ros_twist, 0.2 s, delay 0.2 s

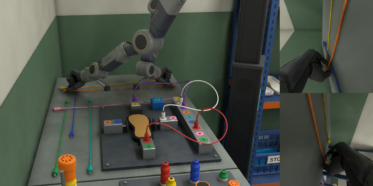R 246 -135 10, -63 -44 -63, 50 -86 11, 5, tips 11 34 123, 15 64 126, 6 44 74, -10 40 66, -21 39 60. L 680 116 11, 69 33 -64, -50 86 -10, 5, tips 12 -34 123, 15 -63 126, 6 -44 73, -10 -40 65, -21 -39 59. Base. Camera -196 1342 593, 35 -86 -38, -93 -38 0

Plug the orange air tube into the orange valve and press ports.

right_twist: {linear: {x: 0.003, y: 0.000, z: -0.008}, angular: {x: 0.00, y: 0.00, z: 0.00}}
right_gripper: {position: 0.015}
right_thumb: {thumb_x: 0.005, thumb_y: -0.004, thumb_z: 0.000}
right_index: {index_x: 0.001, index_y: -0.007, index_z: -0.001}
right_middle: {middle_x: 0.000, middle_y: 0.000, middle_z: 0.000}
right_ring: {ring_x: 0.000, ring_y: 0.000, ring_z: 0.000}
right_little: {little_x: 0.000, little_y: 0.000, little_z: 0.000}
left_twist: {linear: {x: 0.000, y: 0.000, z: 0.000}, angular: {x: 0.00, y: 0.00, z: 0.00}}
left_gripper: {position: 0.012}
left_thumb: {thumb_x: 0.006, thumb_y: 0.005, thumb_z: 0.002}
left_index: {index_x: 0.000, index_y: 0.000, index_z: 0.000}
left_middle: {middle_x: 0.000, middle_y: 0.000, middle_z: 0.000}
left_ring: {ring_x: 0.000, ring_y: 0.000, ring_z: 0.000}
left_little: {little_x: 0.000, little_y: 0.000, little_z: 0.000}
cmd_vel: {linear: {x: 0.000, y: 0.000}, angular: {z: 0.00}}
